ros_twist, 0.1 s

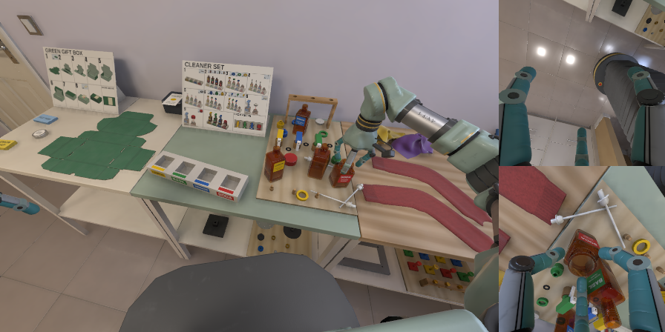R 513 -401 114, 0 0 -100, 18 98 0, 59, tips 0 -38 147, 32 19 147, -32 19 147. L 304 429 276, 0 0 -100, 50 -87 0, 142, tips 0 82 147, 71 -41 147, -71 -41 147. Base. Head -8 47. Camera 104 -11 590, 68 -9 -73, -14 -99 0

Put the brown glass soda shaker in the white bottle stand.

right_twist: {linear: {x: 0.000, y: 0.000, z: 0.000}, angular: {x: 0.00, y: 0.00, z: 0.00}}
right_gripper: {position: 0.059}
right_thumb: {thumb_x: 0.000, thumb_y: 0.000, thumb_z: 0.000}
right_index: {index_x: 0.000, index_y: 0.000, index_z: 0.000}
right_middle: {middle_x: 0.000, middle_y: 0.000, middle_z: 0.000}
left_twist: {linear: {x: 0.000, y: 0.000, z: 0.000}, angular: {x: 0.00, y: 0.00, z: 0.00}}
left_gripper: {position: 0.142}
left_thumb: {thumb_x: 0.000, thumb_y: 0.000, thumb_z: 0.000}
left_index: {index_x: 0.000, index_y: 0.000, index_z: 0.000}
left_middle: {middle_x: 0.000, middle_y: 0.000, middle_z: 0.000}
cmd_vel: {linear: {x: 0.000, y: 0.000}, angular: {z: 0.00}}
head: {pan: 0.00, tilt: 0.00}
